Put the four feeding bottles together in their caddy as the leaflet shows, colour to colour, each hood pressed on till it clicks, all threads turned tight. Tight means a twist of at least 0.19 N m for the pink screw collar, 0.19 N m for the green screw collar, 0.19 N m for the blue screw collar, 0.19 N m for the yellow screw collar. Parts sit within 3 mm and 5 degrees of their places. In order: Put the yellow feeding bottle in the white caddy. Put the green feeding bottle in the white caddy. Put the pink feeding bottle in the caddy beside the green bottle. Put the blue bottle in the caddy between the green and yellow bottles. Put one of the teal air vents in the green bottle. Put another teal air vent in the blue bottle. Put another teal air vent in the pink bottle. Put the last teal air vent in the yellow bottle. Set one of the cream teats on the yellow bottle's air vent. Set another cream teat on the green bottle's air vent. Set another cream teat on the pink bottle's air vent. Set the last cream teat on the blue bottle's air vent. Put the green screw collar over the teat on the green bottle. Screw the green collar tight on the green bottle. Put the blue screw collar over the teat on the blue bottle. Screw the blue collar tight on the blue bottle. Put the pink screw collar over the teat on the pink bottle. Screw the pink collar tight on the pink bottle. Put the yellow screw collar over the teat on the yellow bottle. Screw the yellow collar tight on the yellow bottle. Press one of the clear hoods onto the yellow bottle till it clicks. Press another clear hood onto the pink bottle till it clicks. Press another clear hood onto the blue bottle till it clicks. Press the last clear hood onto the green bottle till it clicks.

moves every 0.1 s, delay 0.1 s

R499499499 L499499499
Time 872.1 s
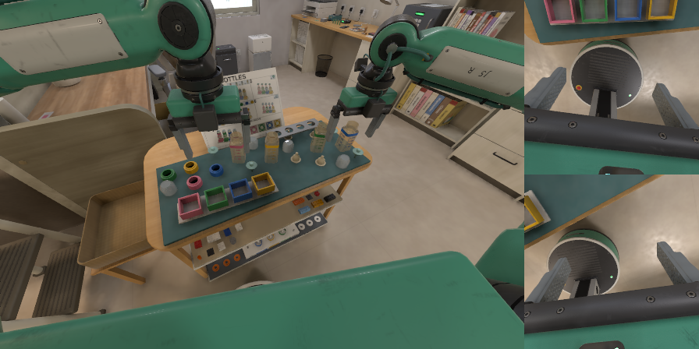C550 R563578353500600499599500516110e643536307 L480566325501600499599500516110e389522307

B501496503
B503487509
B507474518
B511461526
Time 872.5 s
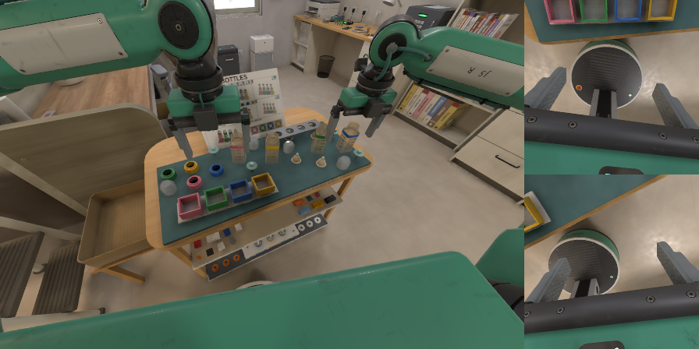C549 R563578353500600499599500516110e643536306 L480565325501600500599499516110e389522308

B514451533
B517444539
B518440541
B518438542
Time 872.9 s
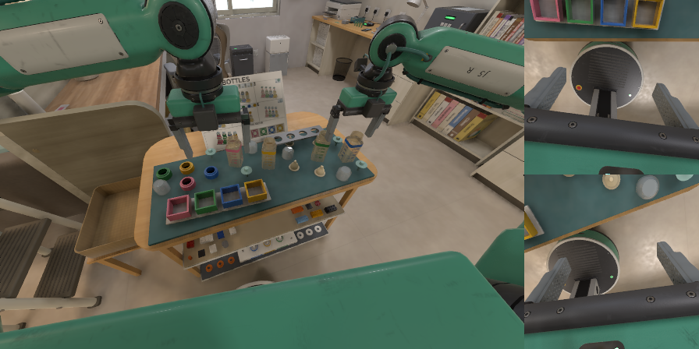C549 R563578353500600499599500516110e641536304 L480566325500600499599500516110e387522308

B517441541
B516446538
B514453532
B510463525
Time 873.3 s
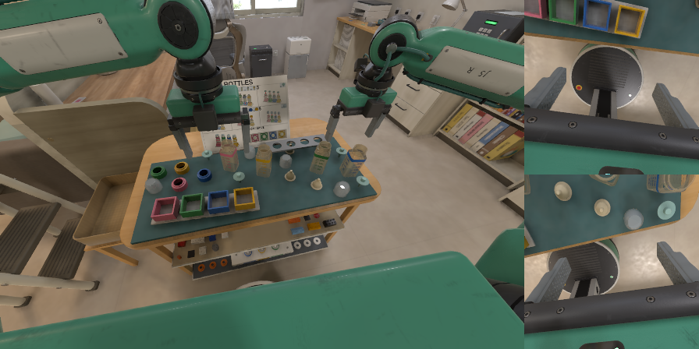C550 R563578353500600499599500516110e640536304 L480566325500600499599500516110e387522308

B506477516
B503490507
L497499497
hold
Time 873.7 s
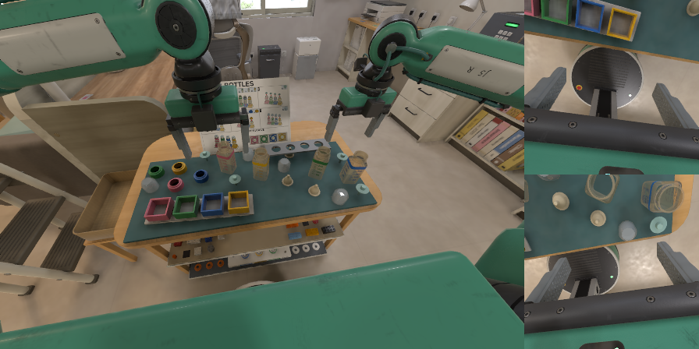C550 R562578353500600499599500516110e642535307 L479565325500600499599500516110e388522307

hold
hold
hold
hold
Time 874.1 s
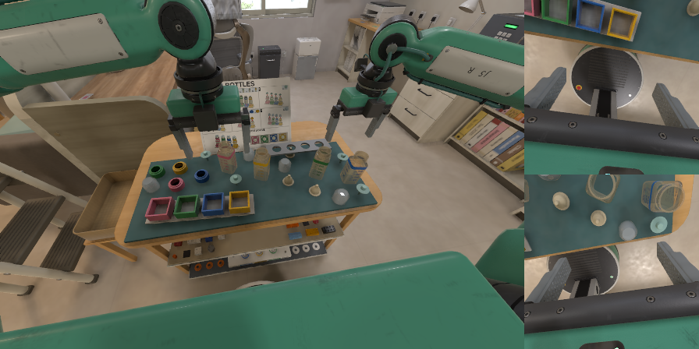C550 R563578353500600499599500516110e642536307 L480566325500600499599500516110e389522307

hold
hold
hold
R495504506500504500500
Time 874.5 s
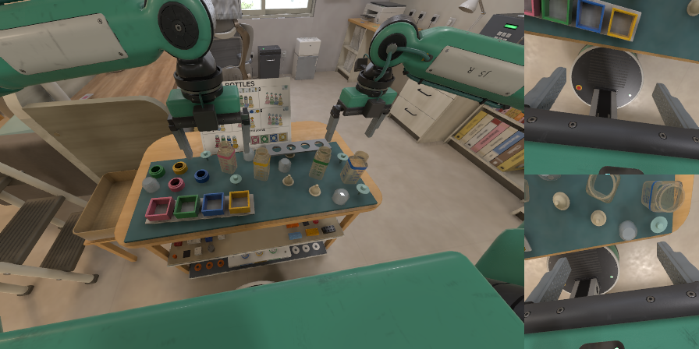C550 R563578353500600499599500516110e643536307 L480566325500600499599500516110e389522307

R490511515500509500494
R483519526500514500500
R478524533501518500495
R475528538501522500500
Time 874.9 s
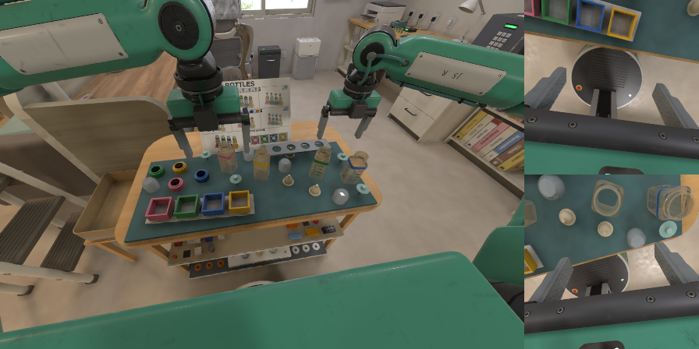C550 R558584361500600499600500501099e639536312 L480566325500600499599500516110e389522307

R474530540501523500495e469502531
R473531542501523500500e466503531
R473530542501523500495e465508530
R474532540501523500500e463510529
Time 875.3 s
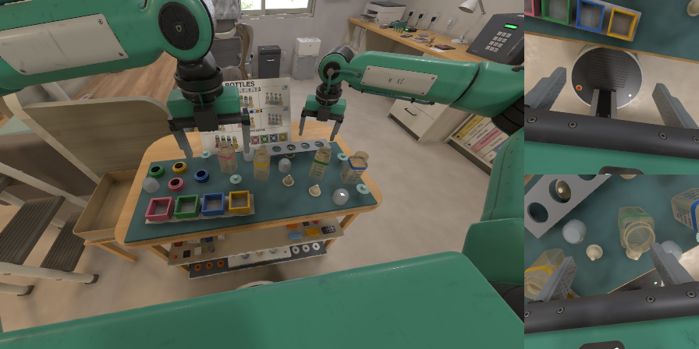C550 R547597378500600499595500469089e626537324 L480566325500600499599500516110e389522307

R475534539501522500496
R476535538501522500500
R477536537501521500497
R478536535502519500500
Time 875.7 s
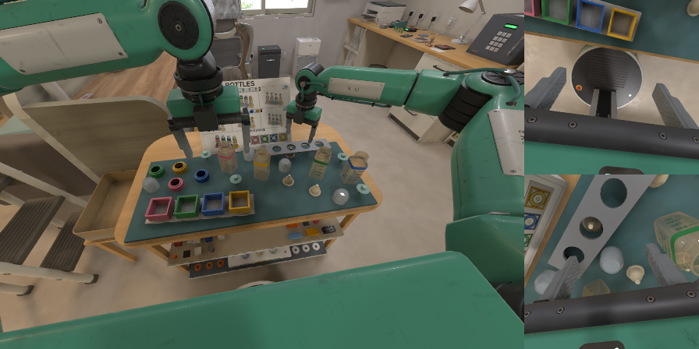C550 R537612395500600499580499440082e611542336 L480566325500600499599500516110e389522307

R481533531502517500500
R485525523501513501500
R490515514501509501500
R496506506
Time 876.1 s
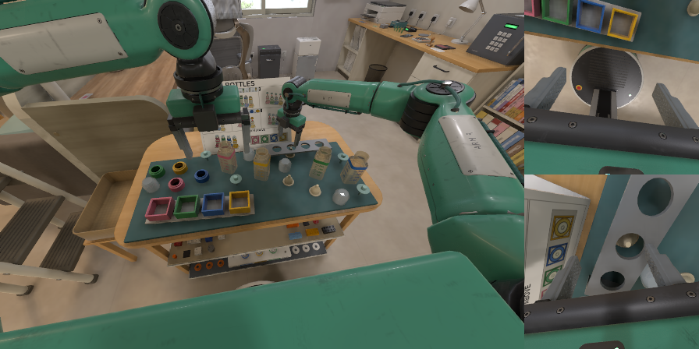C550 R530625406500600499565499424082e597550342 L480566325500600499599500516110e389522307

R499501502501501500497
R500499500501500500497
hold
hold
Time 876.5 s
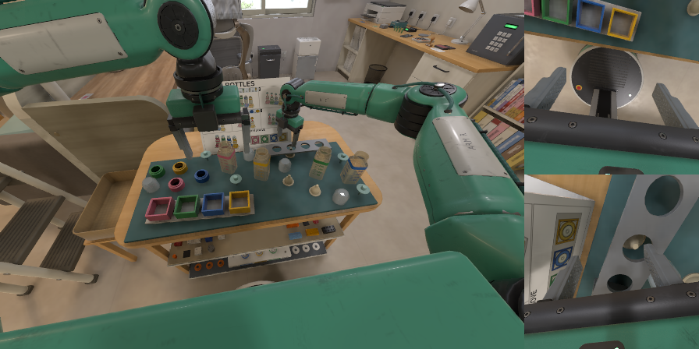C550 R529626408500600500564500423079e595551343 L480566325500600499599500516110e389522307

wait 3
R500498498
R500497498
hold
hold
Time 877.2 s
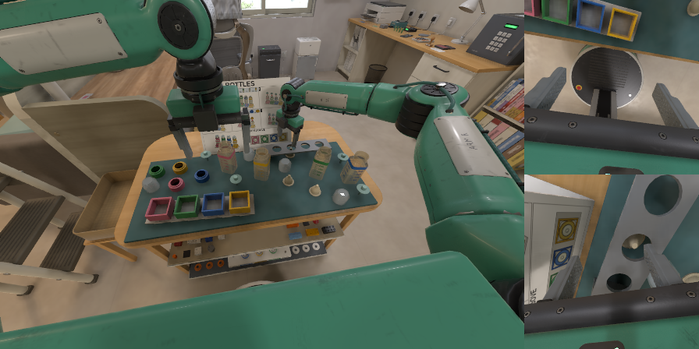C550 R529625407500600500564500423079e595551343 L480566325500600499599500516110e389522307

hold
R500501499
R499503498
R499504497
R499505498500499500500
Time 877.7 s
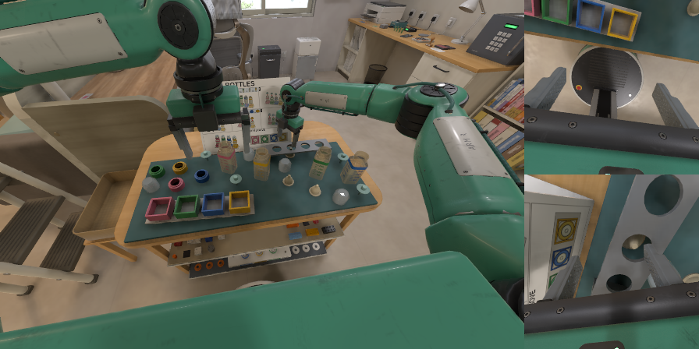C550 R529626407500600500564500423079e595551343 L480566325500600499599500516110e389522307

R500505499
R500505499
R500504499
R500505499
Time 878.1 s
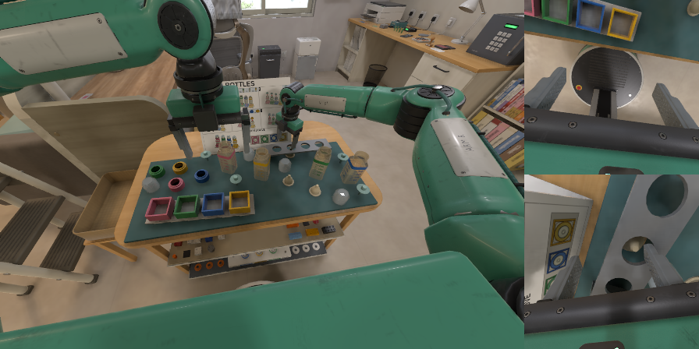C550 R529629407500600500564500423079e595552343 L480566325500600499599500516110e389522307

R500505499
R500505499
R500504499
R500504499
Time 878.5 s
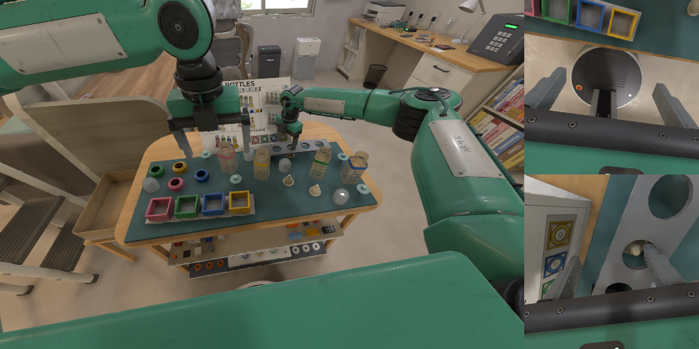C550 R529631407500600500564500423079e595554343 L480566325500600499599500516110e389522307

R500505499
R500505499
R500505499
R499504499
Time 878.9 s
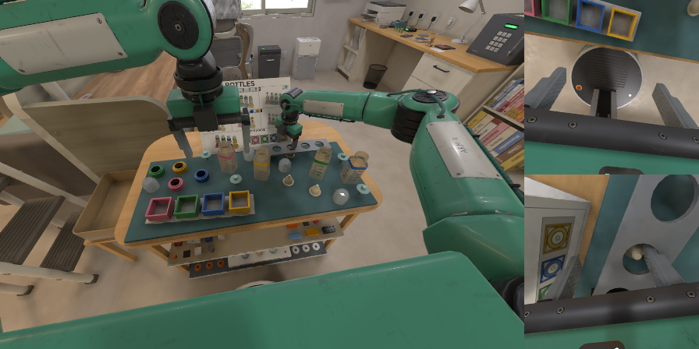C550 R529634407500600500564500423079e595555344 L480566325500600499599500516110e389522307

R499503499
hold
hold
hold
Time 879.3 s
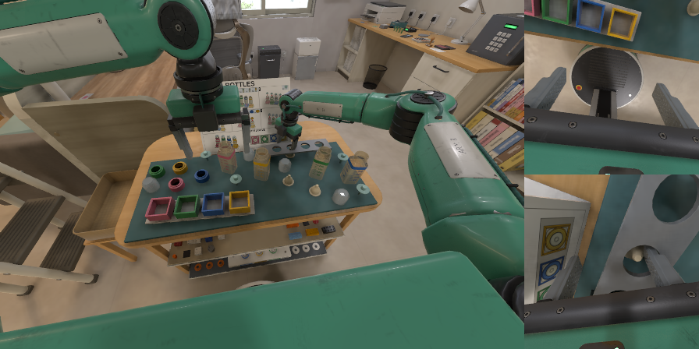C550 R529635407500600500564500423079e594556344 L480566325500600499599500516110e389522307

R498500501503500503500
R496500503507500506500
R496499504510500508500
R495498506512500510500e519501493
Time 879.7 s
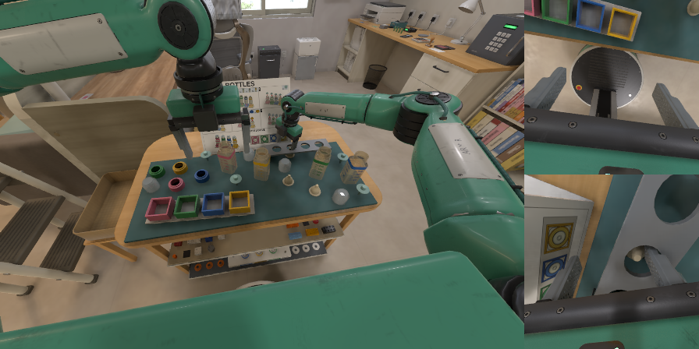C549 R529634408496600506564507424080e596556343 L480566325500600499599500516110e389522308

R494498507513500511500e520501492
R494497507514500511500
R500500499499500499500
hold
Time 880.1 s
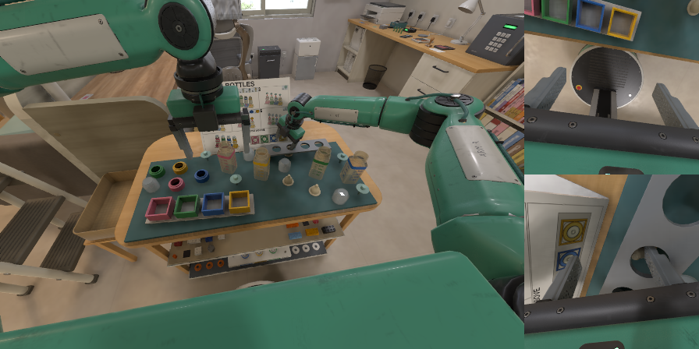C549 R527633410483596521562527426079e605555340 L480566325500600499599500516110e389522308

hold
R500499499
hold
hold
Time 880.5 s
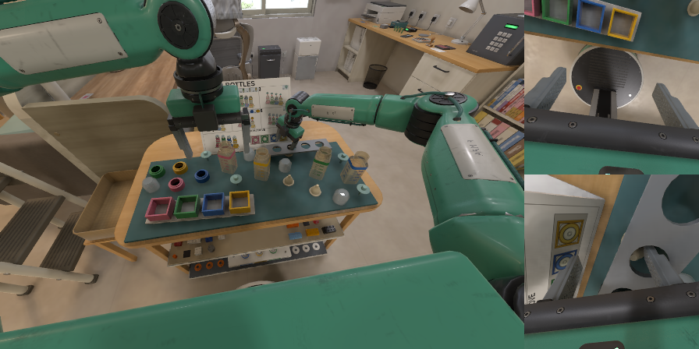C550 R528633409488598515563519425079e602555341 L480566325500600499599500516110e389522307

R501493498
R502486496
R502481496499500499500
R502481496497500498500
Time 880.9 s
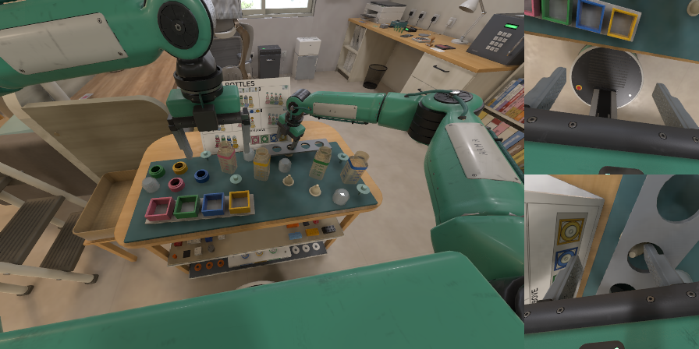C550 R528630408488598515563519425079e603554340 L480566325500600499599500516110e389522307

R502487496491500493500
R502494496487500489500
R500498497490500492500
hold
